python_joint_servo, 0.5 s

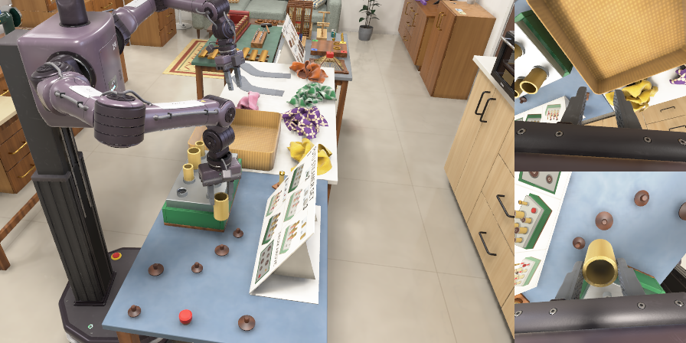R joints 101 49 -114 106 -73 2 35, 460 -226 185, 0 0 -100, -93 -36 0, 44. L joints 122 70 -117 110 -74 11 90, 483 307 306, 20 -17 -97, 66 76 0, 36. Torso joints 801. Base. Camera 537 -1143 937, 2 81 -58, 100 -1 3
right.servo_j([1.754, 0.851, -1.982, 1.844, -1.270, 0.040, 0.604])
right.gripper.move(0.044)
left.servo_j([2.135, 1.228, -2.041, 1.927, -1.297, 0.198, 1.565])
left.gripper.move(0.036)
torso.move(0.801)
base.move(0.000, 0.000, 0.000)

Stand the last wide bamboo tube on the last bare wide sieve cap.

right.servo_j([1.859, 0.546, -2.000, 1.915, -1.226, 0.135, 0.969])
right.gripper.move(0.034)
left.servo_j([2.137, 1.229, -2.040, 1.928, -1.299, 0.199, 1.565])
torso.move(0.800)
